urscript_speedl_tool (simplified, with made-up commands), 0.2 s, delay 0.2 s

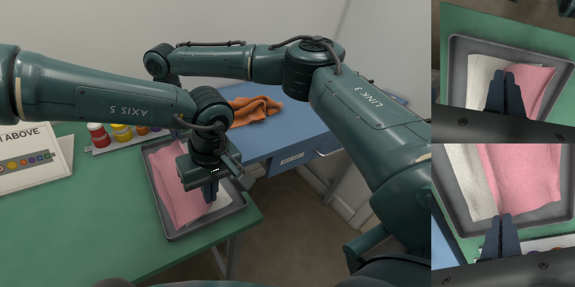R -113 378 459, 2 100 1, -90 2 -44, 2. L -13 377 254, -1 100 -1, -90 -1 -43, 2. Base. Head -25 42. Camera 436, 0 67 74, 100 0 0

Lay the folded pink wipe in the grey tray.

right: speedl(in_tool([0.001, -0.046, 0.043, 0.00, 0.00, 0.00]), a=5)
right: rq_move(254)
left: speedl(in_tool([0.003, -0.050, 0.042, 0.00, 0.00, 0.00]), a=5)
left: rq_move(255)
set_base([0.000, 0.000, 0.00])
set_head([0.00, 0.00])
